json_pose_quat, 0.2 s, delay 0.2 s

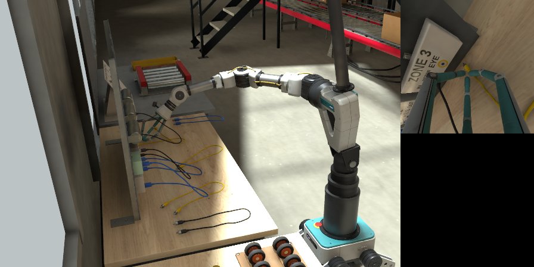R 891 -451 37, 73 11 -67, -66 -10 -74, 8, tips 0 -11 199, 9 5 199, -8 5 199. Base. Camera 1006 1560 986, -18 -88 -43, -97 23 -7
{"arm": {"position": [0.891, -0.451, 0.037], "rotation": [0.307, -0.693, 0.596, -0.264], "gripper": 0.008, "thumb": [0.000, -0.011, 0.199], "index": [0.009, 0.005, 0.199], "middle": [-0.008, 0.005, 0.199]}, "base": [0.000, 0.000, 0.000]}

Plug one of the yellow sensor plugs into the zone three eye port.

{"arm": {"position": [0.910, -0.452, 0.010], "rotation": [0.294, -0.662, 0.630, -0.280], "gripper": 0.016, "thumb": [0.000, -0.013, 0.199], "index": [0.012, 0.007, 0.199], "middle": [-0.011, 0.006, 0.200]}}
